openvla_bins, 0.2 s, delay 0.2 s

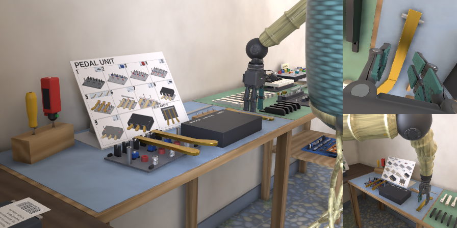R 334 -33 1645, -1 97 25, -65 19 -74, 47. Camera 432, 0 -97 -26

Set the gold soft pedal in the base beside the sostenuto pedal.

123 135 134 129 128 128 84
